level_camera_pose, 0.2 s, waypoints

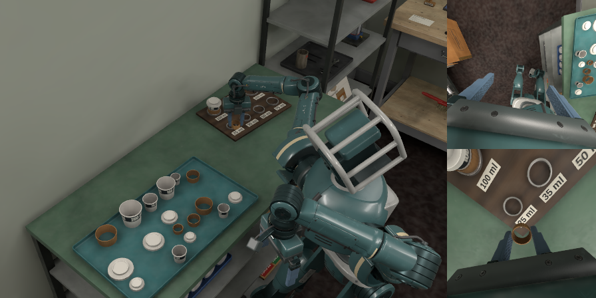R 84 1348 1642, 0 100 0, 99 0 13, 39. L 150 994 698, 0 100 0, -44 0 90, 110. Base. Camera 1422, 2 67 74, 100 -2 0
R521837660500600500599500513039 L538748424500600500456500590110 B500500500

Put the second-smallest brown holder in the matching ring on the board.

R526838674500600500599500513038
